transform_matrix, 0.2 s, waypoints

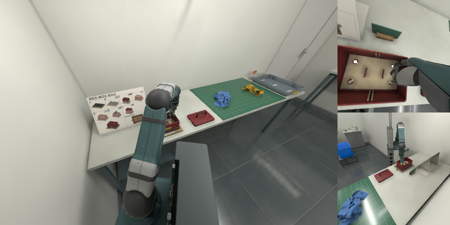R 9 -546 99, 5 60 -79, -7 -79 -61, 0, tips 33 78 95, 29 110 121, 5 41 64. Base. Head -83 41. Camera -50 89 723, 9 -75 -66, -99 -12 0
matrix: 0.997 -0.066 0.050 0.009 -0.083 -0.792 0.605 -0.546 0.000 -0.607 -0.795 0.099; gripper: 0.000; thumb: 0.033 0.078 0.095; index: 0.029 0.110 0.121; middle: 0.005 0.041 0.064
base: 0.000 0.000 0.000
head: -1.448 0.719

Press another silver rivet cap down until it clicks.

matrix: 0.996 -0.067 0.051 0.009 -0.084 -0.794 0.603 -0.546 0.000 -0.605 -0.796 0.093; thumb: 0.034 0.078 0.096
head: -1.443 0.720
